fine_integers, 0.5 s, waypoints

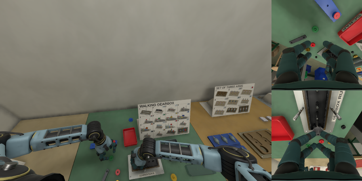R 267 50 92, -10 29 -95, -95 -32 0, 8, tips 18 -9 131, 19 16 131, -19 7 130, -19 -7 130. L 271 211 134, -11 -20 -97, 85 -53 1, 30, tips 19 23 131, 19 -23 131, -19 -23 131, -19 23 131. Base. Camera 136 18 780, 74 15 -66, 20 -98 0
26735,4983,9153,-23868,17070,3787,834,1841,-864,13122,1857,1590,13105,-1857,656,13037,-1857,-650,13035,27069,21103,13396,26288,14645,-2970,2983,1857,2324,13114,1857,-2280,13142,-1857,-2288,13132,-1857,2284,13118,0,0,0

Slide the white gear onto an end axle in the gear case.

27150,4208,8435,-23849,17029,3697,0,1841,-456,12975,1857,996,12911,-1857,312,12905,-1857,-305,12901,27068,21103,13397,26295,14650,-2966,2994,1857,2329,13111,1857,-2290,13136,-1857,-2284,13125,-1857,2276,13112,6,13,-3
